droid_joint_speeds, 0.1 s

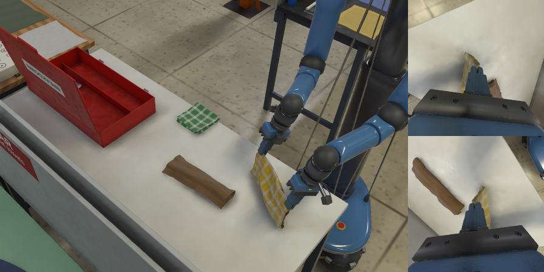R joints -18 6 100 -15 -92 -43, 516 -133 134, 29 -18 -94, -81 48 -35, 2. L joints -11 25 73 7 -78 -110, 644 75 136, 30 -18 -94, 80 -49 35, 2. Torso joints 827. Base. Camera 1457 400 1305, -52 -46 -72, -68 74 3

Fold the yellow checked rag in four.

[-0.19, -0.16, -0.01, -0.12, 0.15, 0.22, 1.00, 0.07, -0.25, 0.18, 0.07, 0.12, -0.08, 1.00, 0.000, 0.000, 0.000, 0.00]
